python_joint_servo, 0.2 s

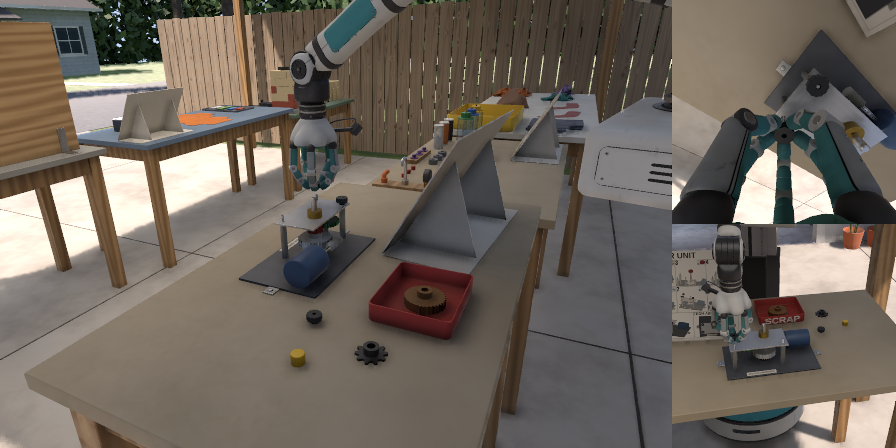R joints -3 62 62 0 56 -85, 749 38 134, 0 0 -100, 2 100 0, 21, tips 0 -19 146, 18 -6 146, 11 15 146, -11 15 146, -17 -6 146. Torso joints 832. Camera 44 775 438, 61 -70 -37, -76 -65 -3
arm.servo_j([-0.053, 1.082, 1.082, -0.001, 0.974, -1.492])
arm.gripper.move(0.021)
arm.move_thumb(0.000, -0.019, 0.146)
arm.move_index(0.018, -0.006, 0.146)
arm.move_middle(0.011, 0.015, 0.146)
arm.move_ring(-0.011, 0.015, 0.146)
arm.move_little(-0.017, -0.006, 0.146)
torso.move(0.832)

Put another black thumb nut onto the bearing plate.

arm.servo_j([-0.052, 1.092, 1.079, 0.000, 0.967, -1.493])
arm.gripper.move(0.006)
arm.move_thumb(0.000, -0.006, 0.139)
arm.move_index(0.000, 0.000, 0.136)
arm.move_middle(0.000, 0.000, 0.136)
arm.move_ring(0.000, 0.000, 0.136)
arm.move_little(0.000, -0.001, 0.136)
